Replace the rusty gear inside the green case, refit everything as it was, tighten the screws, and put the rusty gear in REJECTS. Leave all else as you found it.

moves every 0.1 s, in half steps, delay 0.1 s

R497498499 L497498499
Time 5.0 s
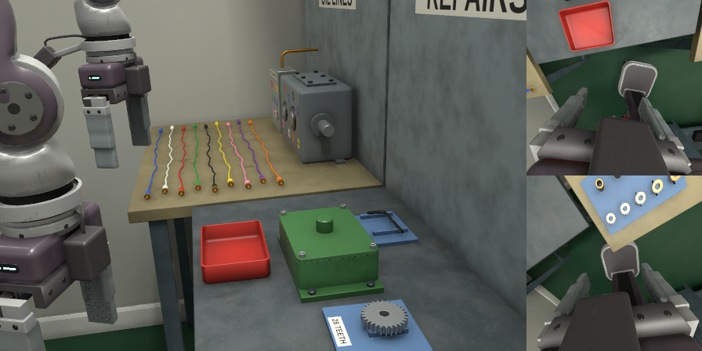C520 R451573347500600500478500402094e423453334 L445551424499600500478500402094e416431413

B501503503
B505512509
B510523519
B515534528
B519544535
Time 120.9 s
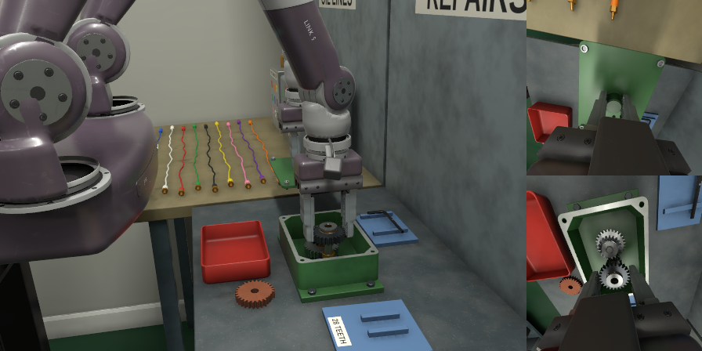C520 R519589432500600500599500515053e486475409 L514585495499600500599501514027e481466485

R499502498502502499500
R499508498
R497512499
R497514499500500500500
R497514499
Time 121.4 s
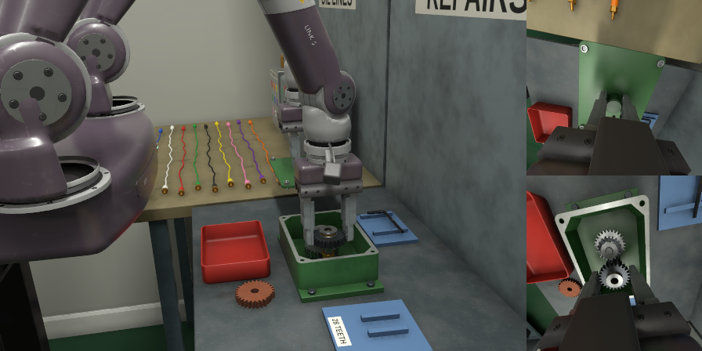C520 R519592432500600500599500514053e487477410 L514585495499600500599501514027e481466485

R497514499
R499514498
R499512498
hold
R497500499
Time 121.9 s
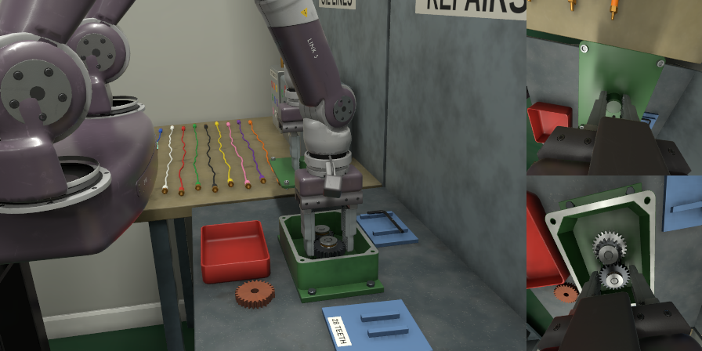C520 R519596432500600500599500514053e488480410 L514585495499600500599501514027e481466485

hold
hold
R497502499500500500510
R497502499500500500509
hold
hold
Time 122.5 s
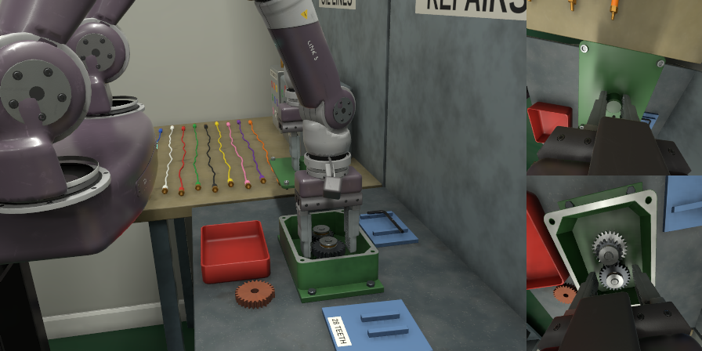C520 R519597432500600500599500514062e488481411 L514585495499600500599501514027e481466485

R499482496
R499458498
R498444488500494500464
R498442471500482500500
R502456446500464500500 L498496488
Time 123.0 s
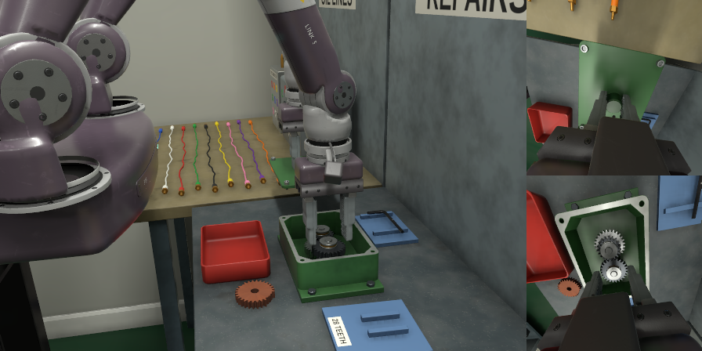C520 R519588430500600500598500517026e485473407 L514585495499600500599501514027e481466485

R504474422501446502500 L500496470
R504488405501434502500 L501494449
R505492394500428500500 L501494432
R506492392500426500500 L502496421
R506490392498424501500 L500496417
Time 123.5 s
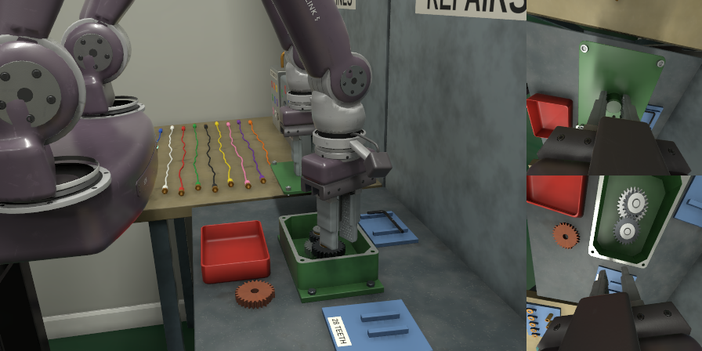C520 R522582407500600501575499567026e485467392 L515585483499600501599501514027e482465476

R504492403498430501500 L502496415
R503494418498442501500 L502496415
R501494444497460499500 L502496416
R500496475 L502496416
L500496417
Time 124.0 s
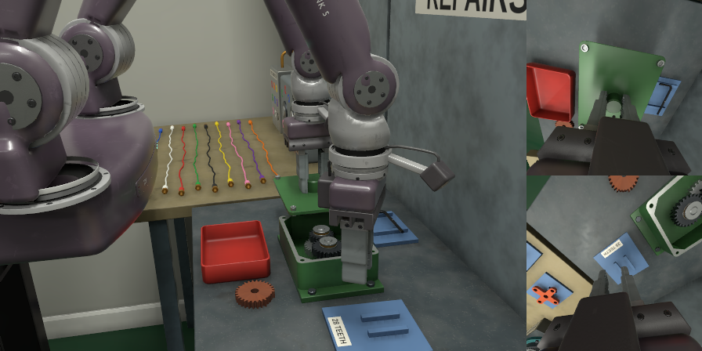C520 R523581387500600500532500595026e485465382 L516585460499600501599501514027e482466462

R497500499500500500500 L503496418
L503496425
L501496436
R498498501 L498504454
L499516473
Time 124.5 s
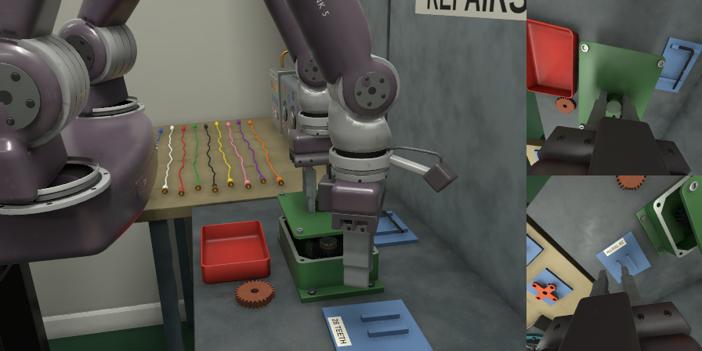C520 R523581386500600500532500595026e485465382 L517585441499600501599501514027e482468451

L500516487
L499506496
L498498501
hold
hold
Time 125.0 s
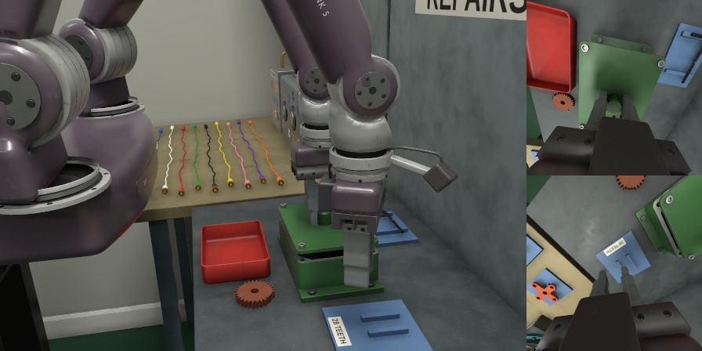C520 R523581386500600500532500595026e485465382 L517588438499600500599501514027e483470450

hold
hold
R499498503 L497496503
hold
L497496503
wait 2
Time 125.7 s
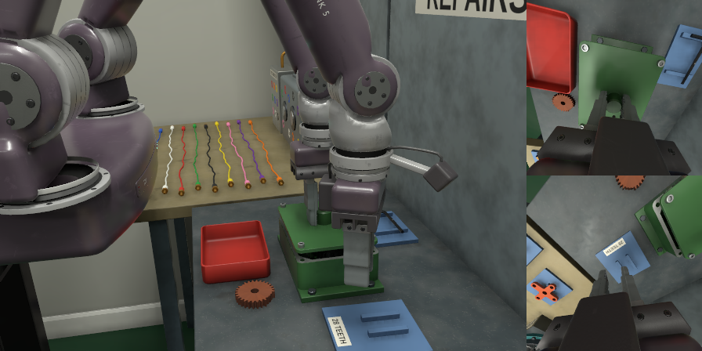C520 R523581387500600500532500595026e485465382 L517588439499600500599501514027e483470450

L498502501
L498508501
L498508501
L498504501
L497500497
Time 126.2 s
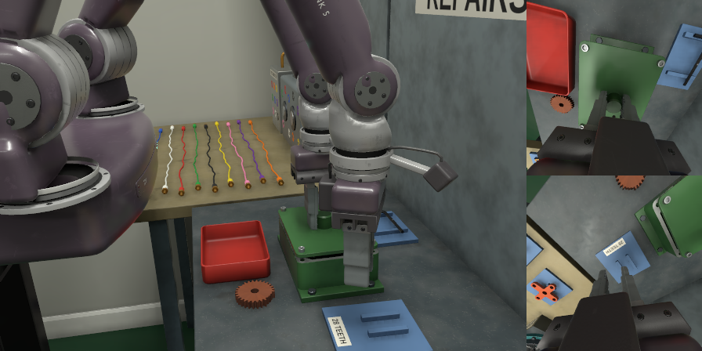C520 R524581387500600500532500595026e485465382 L517590439499600500599501514027e484472450

R496498501 L498498494
L500496494
L499496496
L499500498
L498502501
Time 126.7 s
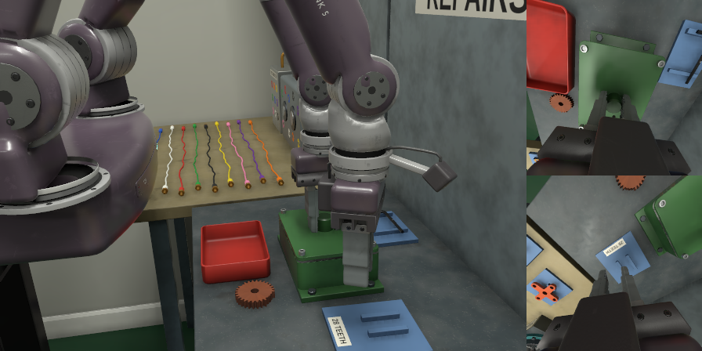C520 R523581387500600500532500595026e485465382 L517591437499600500599501514027e484473449

L498500501
hold
hold
L498500501500500500515
hold
hold
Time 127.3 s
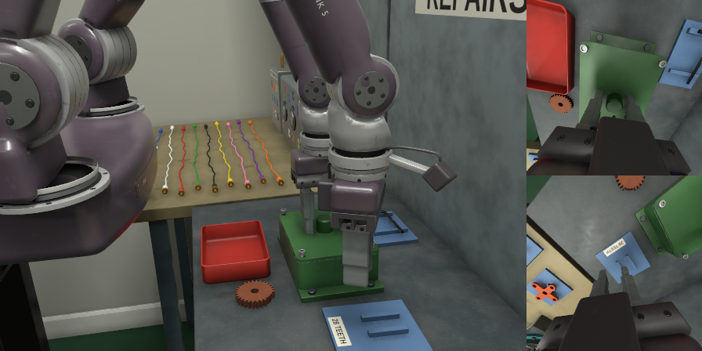C520 R523581387500600500532500595026e485465382 L517591437500600501599500514042e485473449

hold
R494498513500496500500 L498490501500492500500
R482498534500490500500 L498470501500476500500
R470500553500484500500 L501458510500464500484
R463500568500480500500 L507462525498458501500
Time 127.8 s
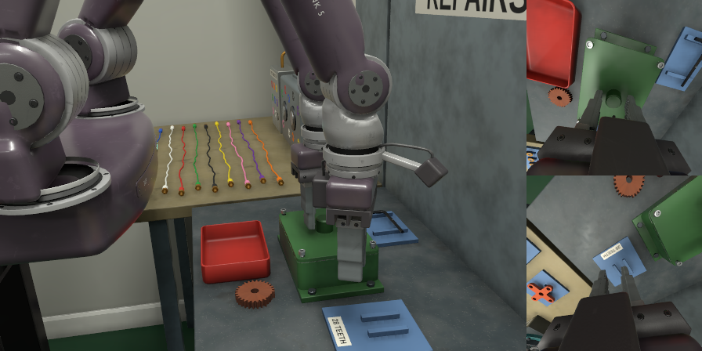C520 R520581393500600500526500597026e484465386 L518586438500600500596500529040e482469450

R461498575500478500500 L518474545498458501500
R461500575500478500500 L531488563500458500500
R462502573500478500500 L538498571502456499500
R465502568502476499500 L536502570502456499500
R471510551503478501500 L526510555500458500500
